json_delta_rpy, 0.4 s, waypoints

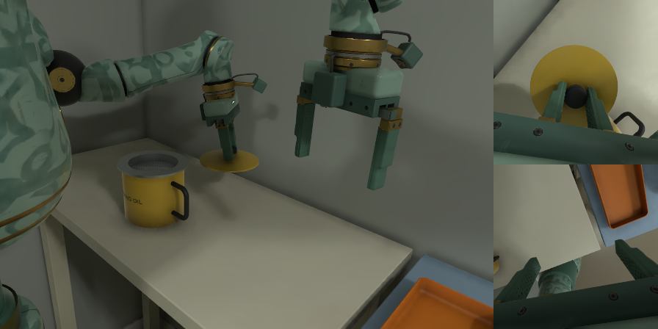R 416 -228 246, 0 0 -100, 0 -100 0, 110. L 506 127 130, 14 -16 -98, -74 -67 0, 29. Base. Camera 42 -514 417, 58 73 -37, 79 -61 6

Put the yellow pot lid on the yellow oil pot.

{"right": {"position": {"x": 0.3, "y": 0.5, "z": 0.5}, "rotation": {"roll": 0.0, "pitch": -0.1, "yaw": 0.0}}, "left": {"position": {"x": -74.9, "y": 19.0, "z": 42.4}, "rotation": {"roll": -0.4, "pitch": 0.8, "yaw": -0.1}, "grip": 0.17}, "base": {"forward": 0.0, "left": -0.5, "turn_left": -0.1}}
